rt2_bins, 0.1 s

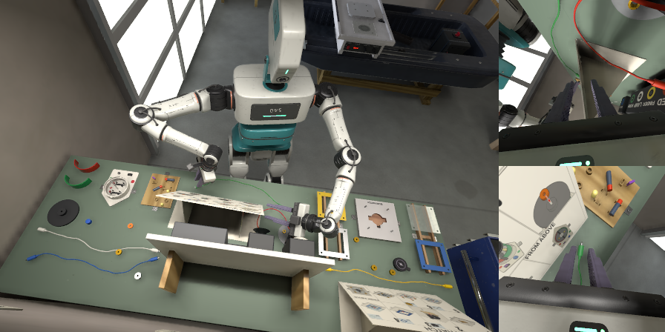R 292 -348 65, -5 -33 -94, -96 -24 14, 25. L 488 -41 128, -49 -72 -49, 83 -23 -50, 40. Base. Camera 862 -223 1112, -52 10 -85, 10 99 6

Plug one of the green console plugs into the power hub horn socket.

0 127 128 122 128 128 128 205 128 128 128 128 128 128 175 128 128 128
